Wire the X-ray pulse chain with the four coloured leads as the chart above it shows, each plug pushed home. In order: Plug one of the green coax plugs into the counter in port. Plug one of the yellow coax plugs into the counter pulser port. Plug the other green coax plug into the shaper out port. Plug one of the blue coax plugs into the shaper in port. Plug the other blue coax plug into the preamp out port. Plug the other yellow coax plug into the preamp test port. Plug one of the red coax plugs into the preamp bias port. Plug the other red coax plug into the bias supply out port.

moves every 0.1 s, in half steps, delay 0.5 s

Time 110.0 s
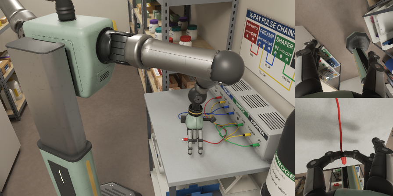C533 R544692456492600494501494400001t500488629i523577645m500506631r477581644e554576401 L383625581500600499589500454126t500576645i523426647m500426647r477426647e320530549

R523496596503580500500e520512568
R523498593501578498500e517508571
R524498594501580498500e515510574
R523500593501580498500e511514573
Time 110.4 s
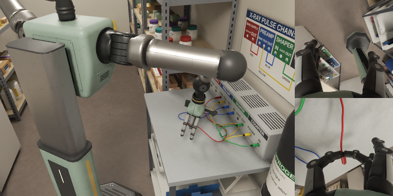C533 R549688477490599499445494417001t500488629i523577645m500506631r477579645e560581413 L383625581500600499589500454126t500576645i523426647m500426647r477426647e320530549

R524498594501580498500e507514577
R523498593501580498500
R524500591501578498500
R526500595501580498500t500504498i500502499m500495497r500501499
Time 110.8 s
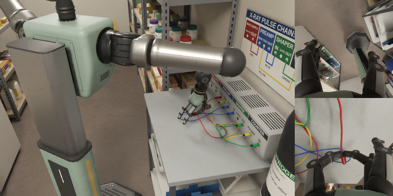C533 R555688498492599506408495462001t500488629i523577645m500506631r477579645e564584428 L383625581500600499589500454126t500576645i523426647m500426647r477426647e320530549

R524500591500578497500i500506497r500504497
R524500594500580497500i500508496r500507496
R524498594500580497500m500494496
R524500591500578497500t500505498i500503499m500493496r500503499e465510610
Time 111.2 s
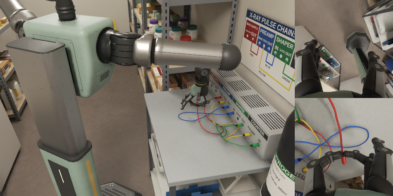C533 R560688519497599510402495521001t500488629i523577645m500506631r477579645e566587444 L383625581500600499589500454126t500576645i523426647m500426647r477426647e319530549

R529506582500570497500i500499500m500492495r500499501
R538518567500554497500t500506497i500496502m500491495r500496502
R542528544501534498500t500504498i500497501m500494497
R538532520i500502499r500501499
